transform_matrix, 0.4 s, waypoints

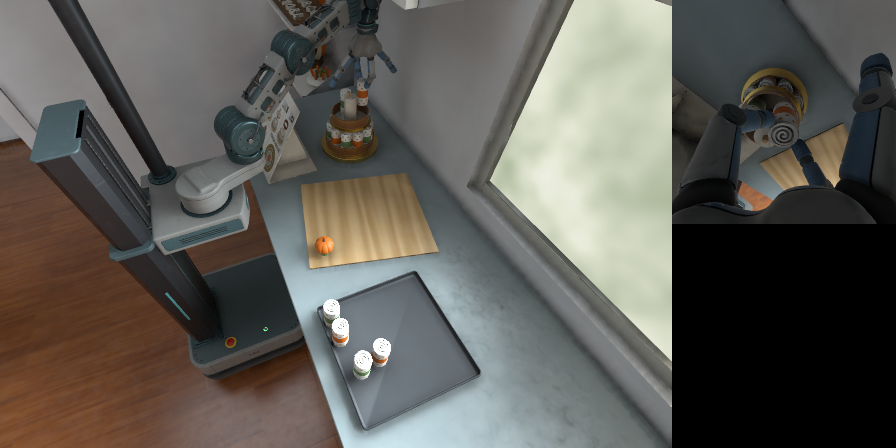R 681 204 1086, 0 0 -100, 0 -100 0, 39, tips 0 -30 157, 118 0 143, 0 28 157, -118 0 143. Base. Camera 177 -813 1683, 22 59 -78, 93 -37 -2
matrix: 1.000 0.001 0.003 0.681 0.001 -1.000 0.003 0.204 0.003 -0.003 -1.000 1.086; gripper: 0.039; thumb: 0.000 -0.030 0.157; index: 0.118 0.000 0.143; middle: 0.000 0.028 0.157; ring: -0.118 0.000 0.143
base: 0.000 0.000 0.000

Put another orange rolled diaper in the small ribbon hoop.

matrix: 1.000 0.002 0.003 0.671 0.002 -1.000 0.002 0.224 0.003 -0.002 -1.000 1.057; gripper: 0.024; thumb: 0.000 -0.028 0.156; index: 0.119 0.000 0.142; middle: 0.000 0.026 0.157; ring: -0.119 0.000 0.142
base: 0.000 0.000 0.001
